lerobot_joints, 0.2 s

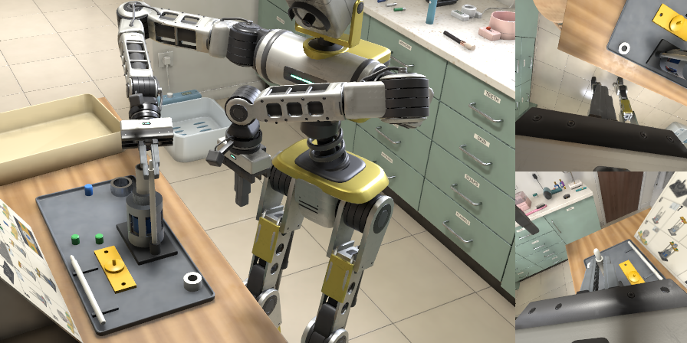R joints 100 72 -111 127 -101 20 8, 451 -141 1067, 54 68 -51, 78 -62 0, 10. L joints 121 25 -114 104 -65 76 -122, 408 76 1080, 0 1 -100, -21 -98 -1, 0. Torso joints 462. Camera 1332 833 1909, -66 -52 -54, -64 77 4
{"right_j1.pos": 100.0, "right_j2.pos": 72.2, "right_j3.pos": -110.5, "right_j4.pos": 126.7, "right_j5.pos": -101.0, "right_j6.pos": 19.9, "right_j7.pos": 7.9, "right_grip.pos": 9, "left_j1.pos": 121.1, "left_j2.pos": 24.8, "left_j3.pos": -113.6, "left_j4.pos": 103.6, "left_j5.pos": -64.6, "left_j6.pos": 76.1, "left_j7.pos": -122.2, "left_grip.pos": 0, "t1.pos": 461.6}

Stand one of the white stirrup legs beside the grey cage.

{"right_j1.pos": 98.5, "right_j2.pos": 71.9, "right_j3.pos": -110.8, "right_j4.pos": 126.4, "right_j5.pos": -103.6, "right_j6.pos": 18.8, "right_j7.pos": 9.0, "right_grip.pos": 0, "left_j1.pos": 121.1, "left_j2.pos": 24.8, "left_j3.pos": -113.6, "left_j4.pos": 103.5, "left_j5.pos": -64.6, "left_j6.pos": 76.1, "left_j7.pos": -122.2, "left_grip.pos": 0, "t1.pos": 461.6}
